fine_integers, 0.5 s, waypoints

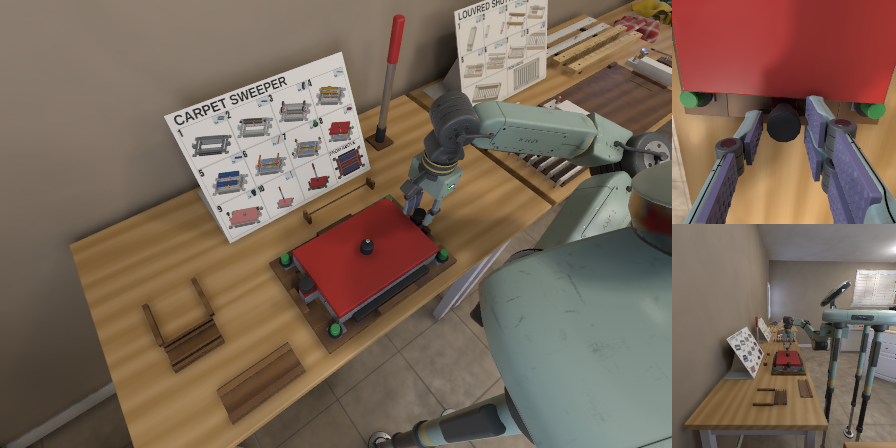R 501 45 88, 0 0 -100, 92 40 0, 36. Base. Camera 108 360 694, 55 -17 -82, -26 -96 2
50054,4474,8766,-17251,-26247,-9,3589,0,0,0

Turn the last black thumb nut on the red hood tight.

50077,4494,8802,163,-31399,-21,3593,-6,-20,1
